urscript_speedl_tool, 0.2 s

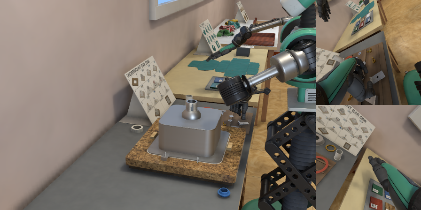R 384 530 2030, 0 100 -1, -91 0 41, 29, tips 55 104 74, 27 143 97, 4 153 102, -18 145 97, -40 124 83. L 416 708 1668, 0 100 0, 11 0 -99, 14, tips 17 -26 107, 18 -67 108, 6 -44 74, -10 -40 66, -21 -39 60. Base. Camera 1513, 0 36 93, 100 0 0

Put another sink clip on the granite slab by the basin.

speedl(in_tool([0.000, 0.000, 0.000, 0.00, 0.00, 0.00]), a=5) # right
rq_move(179) # right
set_thumb([0.000, 0.000, 0.000]) # right
set_index([0.000, 0.000, 0.000]) # right
set_middle([0.000, 0.000, 0.000]) # right
set_ring([0.000, 0.000, 0.000]) # right
set_little([0.000, 0.000, 0.000]) # right
speedl(in_tool([0.010, 0.002, 0.053, 0.00, 0.00, 0.05]), a=5) # left
rq_move(218) # left
set_thumb([0.000, 0.000, 0.000]) # left
set_index([0.000, 0.000, 0.000]) # left
set_middle([0.000, 0.000, 0.000]) # left
set_ring([0.000, 0.000, 0.000]) # left
set_little([0.000, 0.000, 0.000]) # left
set_base([0.000, 0.000, 0.00])
